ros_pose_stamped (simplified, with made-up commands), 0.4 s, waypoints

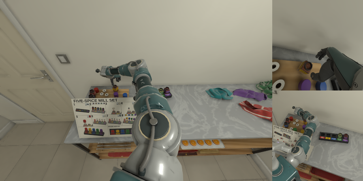R 504 -657 131, -1 -1 -100, -6 -100 1, 56, tips 15 11 124, 24 82 125, 7 82 125, -10 40 66, -22 39 59. Base. Head -70 45. Camera 83 -83 708, 24 -67 -71, -94 -34 0
pose: {position: {x: 0.5036, y: -0.6566, z: 0.1313}, orientation: {x: 1.000, y: -0.029, z: -0.006, w: 0.003}}
gripper: {position: 0.0564}
thumb: {thumb_x: 0.0153, thumb_y: 0.0110, thumb_z: 0.1241}
index: {index_x: 0.0238, index_y: 0.0824, index_z: 0.1255}
middle: {middle_x: 0.0066, middle_y: 0.0823, middle_z: 0.1254}
ring: {ring_x: -0.0097, ring_y: 0.0403, ring_z: 0.0658}
little: {little_x: -0.0215, little_y: 0.0389, little_z: 0.0591}
base: {forward: 0.0000, left: 0.0000, turn_left: 0.000}
head: {pan: -1.222, tilt: 0.780}

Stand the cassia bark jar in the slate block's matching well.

pose: {position: {x: 0.5193, y: -0.6518, z: 0.1211}, orientation: {x: 0.999, y: -0.041, z: -0.004, w: 0.003}}
gripper: {position: 0.0565}
index: {index_x: 0.0238, index_y: 0.0827, index_z: 0.1255}
middle: {middle_x: 0.0066, middle_y: 0.0829, middle_z: 0.1254}
base: {forward: -0.0001, left: 0.0000, turn_left: 0.000}
